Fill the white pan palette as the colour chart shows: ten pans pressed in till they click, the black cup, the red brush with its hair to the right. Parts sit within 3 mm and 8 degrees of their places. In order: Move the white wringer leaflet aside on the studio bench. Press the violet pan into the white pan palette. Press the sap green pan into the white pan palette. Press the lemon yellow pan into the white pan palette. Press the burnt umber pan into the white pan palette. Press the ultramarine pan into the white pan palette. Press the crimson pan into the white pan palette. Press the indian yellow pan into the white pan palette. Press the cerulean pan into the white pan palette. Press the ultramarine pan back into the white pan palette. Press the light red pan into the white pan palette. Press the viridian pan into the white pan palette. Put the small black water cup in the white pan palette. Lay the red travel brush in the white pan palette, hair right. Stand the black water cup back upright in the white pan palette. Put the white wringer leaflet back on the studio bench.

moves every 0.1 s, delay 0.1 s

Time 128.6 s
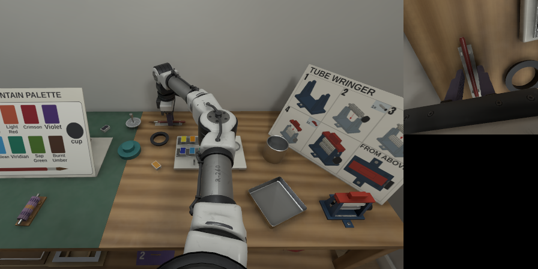C545 R466648415500600500501500400026e511585336 E500545

R500501500500500500474
hold
R500500500
hold
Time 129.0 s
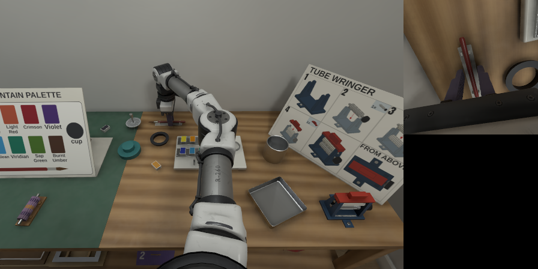C545 R466649415500600500501500400026e511585336 E500545

hold
hold
hold
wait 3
R500489499500502500500
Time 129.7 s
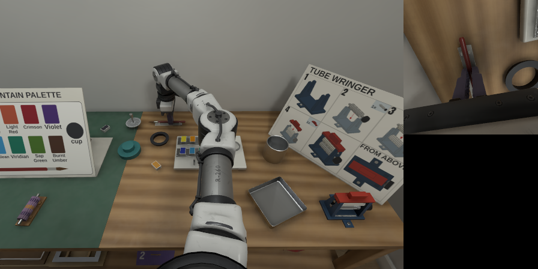C545 R466649415500600500501500400008e511585336 E500545

R501478497500505500500
R506473491501516500500
R511475483500527500500
R514482478500532501500e535493494
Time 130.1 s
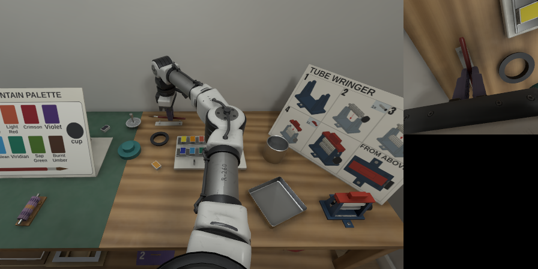C545 R468640412500600501484501401008e515582336 E500545

R514489477500534501500e535494492
R514494477500534500500e532496491
R514497477499534500500e529501492
R513497479499534501500e526500490
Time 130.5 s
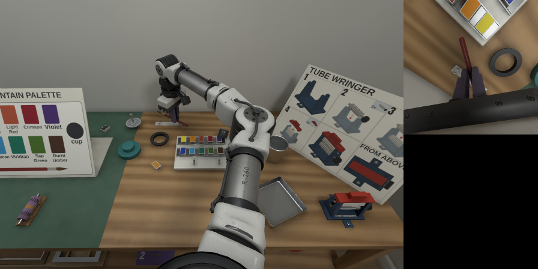C545 R474635402501600501439501421008e530580332 E500545

R512500479499534501500
R512500479500534500500
R512500480500534500500
R512500481500534500500e521499489
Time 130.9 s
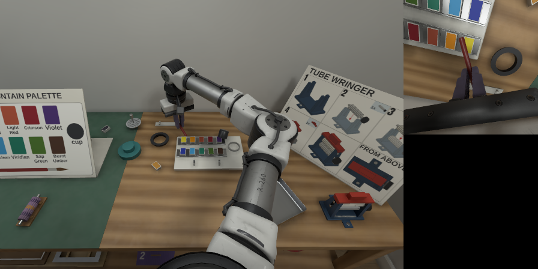C545 R479636393500600501408501460008e540581328 E500545

R512501481500534501500
R512500481500534501500
R512500481499534501500
R512500480499534500500e516501489
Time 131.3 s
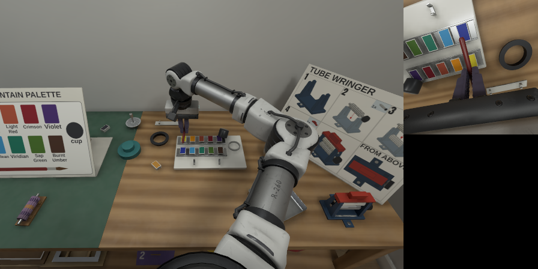C545 R484635385500600501400500510008e549581323 E500545

R512500480500534500500e517499488
R512500480500533500500e517501487
R513502480500533500500e518502486
R513500480500534500500
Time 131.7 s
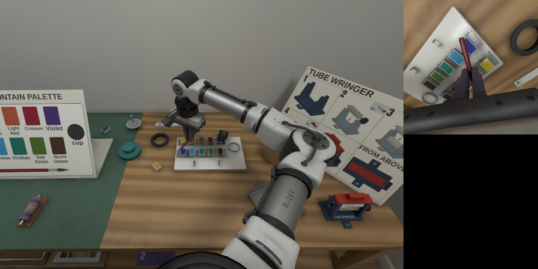C545 R489637376500600501417500556008e557584317 E500545

R513501478500534501500
R513500478500534501500
R515502476500534500500e519502481
R516504475499534500500e520501479
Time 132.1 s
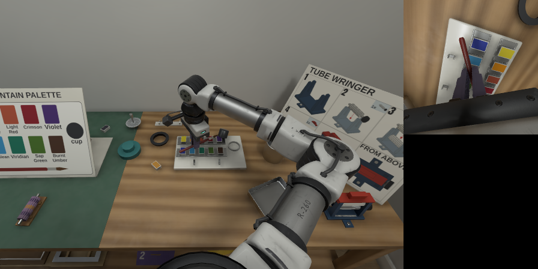C545 R495635367500600501455499589008e565584311 E500545

R516507475499532500500
R512511481500525500500
R507514488500516500500
R503510495500508500500
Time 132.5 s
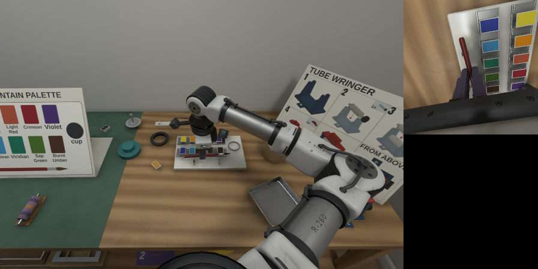C545 R501639357500600501495499600008e572585302 E500545

hold
R500500500
hold
R500501500
R500503500
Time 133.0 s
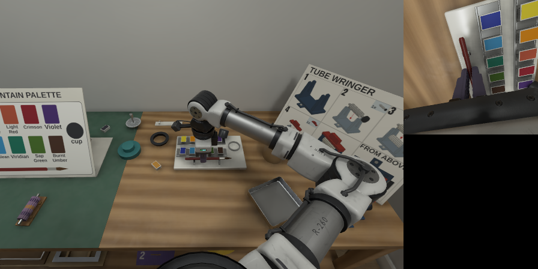C545 R501641357500600501499499600008e573587301 E500545

R501506500
R501507500500499500500
R501507500
R500506500
